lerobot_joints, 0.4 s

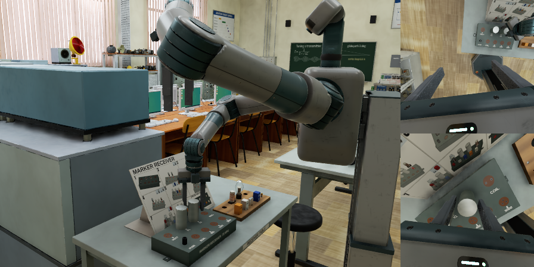R joints 77 14 -109 97 -106 70 -34, 530 -2 111, 0 0 -100, -86 -52 0, 58. L joints 121 57 -87 118 119 -106 66, 454 301 579, 0 0 -100, 0 -100 0, 128. Torso joints 860. Base. Camera 28 1200 709, 36 -91 -21, -93 -37 2
{"right_j1.pos": 77.4, "right_j2.pos": 14.3, "right_j3.pos": -108.8, "right_j4.pos": 96.8, "right_j5.pos": -105.7, "right_j6.pos": 70.2, "right_j7.pos": -33.8, "right_grip.pos": 46, "left_j1.pos": 120.8, "left_j2.pos": 56.7, "left_j3.pos": -87.3, "left_j4.pos": 118.4, "left_j5.pos": 119.1, "left_j6.pos": -106.1, "left_j7.pos": 66.3, "left_grip.pos": 100, "t1.pos": 860.5, "forward.pos": 0.0, "left.pos": 0.0, "turn_left.pos": 0.0}

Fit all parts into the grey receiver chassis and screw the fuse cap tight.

{"right_j1.pos": 78.9, "right_j2.pos": 14.7, "right_j3.pos": -108.0, "right_j4.pos": 98.4, "right_j5.pos": -104.6, "right_j6.pos": 71.4, "right_j7.pos": -33.3, "right_grip.pos": 46, "left_j1.pos": 120.8, "left_j2.pos": 56.7, "left_j3.pos": -87.3, "left_j4.pos": 118.5, "left_j5.pos": 119.1, "left_j6.pos": -106.1, "left_j7.pos": 66.4, "left_grip.pos": 100, "t1.pos": 860.7, "forward.pos": -0.1, "left.pos": -0.1, "turn_left.pos": 0.0}
